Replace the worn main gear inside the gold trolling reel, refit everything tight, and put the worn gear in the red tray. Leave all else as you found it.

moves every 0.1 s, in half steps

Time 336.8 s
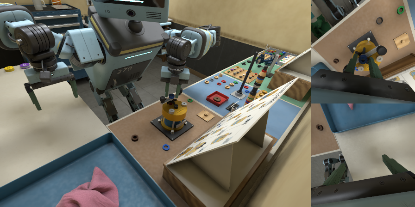C537 R421595367500600500425500434110e357534411 L525607403500600500600500492033e571556465

L500500500500390500500
L500500500500392500500
L500500500500390500500
L498500500500392500500
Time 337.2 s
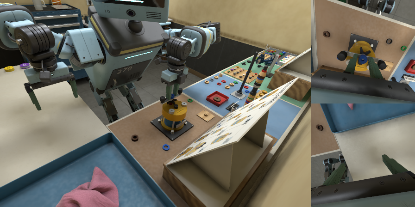C537 R421595367500600500425500434110e357534411 L525607403500600500565500576033e570552466

L500500500500392498500e492472506
L500500500500390498500
L500500500500392500500
L500500500500398500480
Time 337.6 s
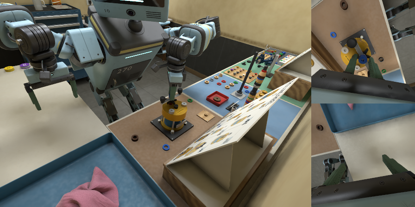C537 R421595367500600500425500434110e357534410 L525607403500600500488500599033e568547467

L500498500500434500500
L500500500
hold
L500500502500510500500
